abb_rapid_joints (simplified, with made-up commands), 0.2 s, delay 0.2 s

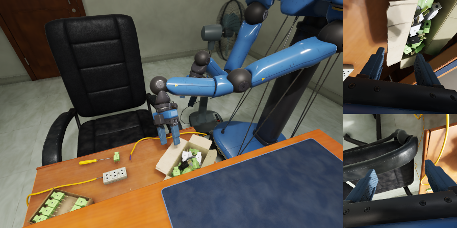R joints -19 16 118 0 -110 19, 535 -58 109, 38 13 -91, -3 99 13, 94. L joints -14 59 38 -38 -102 41, 718 198 124, 3 61 -79, -56 67 49, 60. Torso joints 443. Camera 864 642 660, -25 -72 -64, -94 34 -1
T_ROB_R: MoveAbsJ [-19.1,16.2,117.9,0.0,-110.0,19.1], v10, fine, tool0;
T_ROB_R: g_MoveTo 94.0;
T_ROB_L: MoveAbsJ [-13.6,58.8,37.9,-37.7,-101.9,40.6], v10, fine, tool0;
T_ROB_L: g_MoveTo 59.8;
Set_torso [442.7];

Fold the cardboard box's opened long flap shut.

T_ROB_R: MoveAbsJ [-19.0,16.1,117.9,0.1,-110.0,19.1], v10, fine, tool0;
T_ROB_L: MoveAbsJ [-13.4,57.6,35.0,-37.8,-99.5,43.8], v60, fine, tool0;
